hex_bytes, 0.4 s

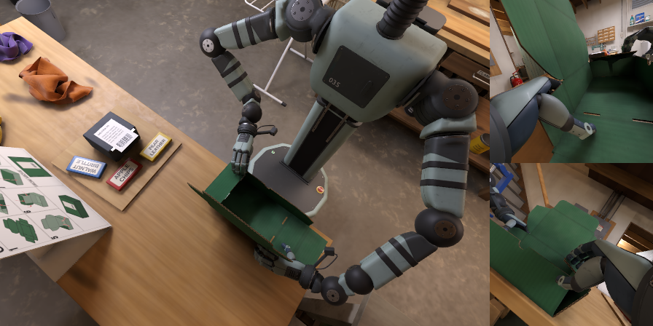R 77 727 337, 0 66 -75, -35 -70 -62, 36, tips 13 17 104, 18 65 105, 3 67 105, -10 64 102. L 169 778 106, -32 67 67, 93 35 10, 77, tips 16 5 103, 16 -81 106, 3 -89 105, -11 -90 102. Base. Camera 805, 10 89 44, 99 -11 0

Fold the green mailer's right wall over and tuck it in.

7FF80580680080080094E8008008007F37FC8008008008008008008008227FE81274D84E8B810C80080080080980C804800800800800800800800800800
